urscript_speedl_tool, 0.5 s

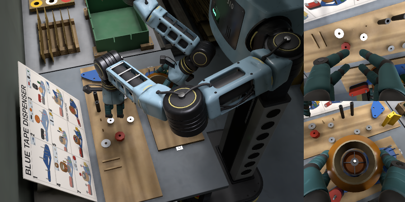R 20 953 798, -62 78 6, 9 0 100, 96, tips 19 -56 132, 19 57 132, -19 55 133, -19 -54 133. L -127 933 677, 0 100 0, 0 0 100, 19, tips 19 17 131, 19 -18 131, -19 -18 131, -19 17 131. Base. Camera 1063, -1 79 61, 100 1 0

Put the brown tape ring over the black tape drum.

speedl(in_tool([0.000, 0.001, 0.000, 0.00, 0.00, 0.00]), a=5) # right
rq_move(70) # right
set_thumb([-0.001, 0.002, -0.002]) # right
set_index([0.000, 0.000, 0.000]) # right
set_middle([0.000, 0.000, 0.000]) # right
set_ring([0.000, -0.004, 0.000]) # right
speedl(in_tool([0.000, 0.001, 0.000, 0.00, 0.00, 0.00]), a=5) # left
rq_move(212) # left
set_thumb([0.000, 0.000, 0.000]) # left
set_index([0.000, 0.000, 0.000]) # left
set_middle([0.000, 0.000, 0.000]) # left
set_ring([0.000, 0.000, 0.000]) # left
set_base([0.000, 0.000, 0.000])
